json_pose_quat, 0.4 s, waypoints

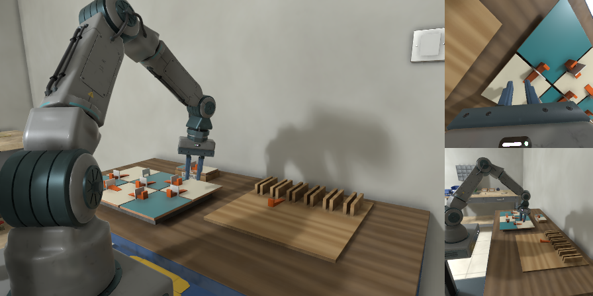R 551 174 915, -9 13 -99, -72 67 15, 24. Base. Camera -132 -457 1202, 78 59 -21, 60 -80 -2
{"arm": {"position": [0.551, 0.174, 0.915], "rotation": [0.014, 0.397, -0.915, -0.077], "gripper": 0.024}, "base": [0.000, 0.000, 0.000]}

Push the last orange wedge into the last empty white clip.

{"arm": {"position": [0.619, 0.021, 0.900], "rotation": [-0.088, 0.583, -0.800, -0.115]}}
